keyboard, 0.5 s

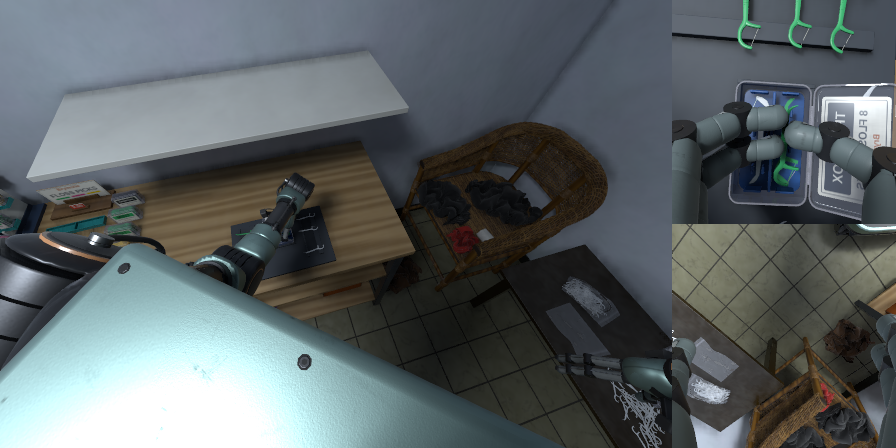R 554 625 7, 0 100 0, -91 0 41, 126, tips 0 -75 146, 12 74 147, -12 74 147. L -214 776 443, -46 88 -13, -30 -1 95, 0, tips 0 9 129, 12 -6 130, -12 -7 131. Base. Head 24 58. Camera 818, 0 85 53, 100 0 0

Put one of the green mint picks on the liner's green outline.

L> z11 thumb 0 8 2 index 0 -10 1 middle 0 -10 2
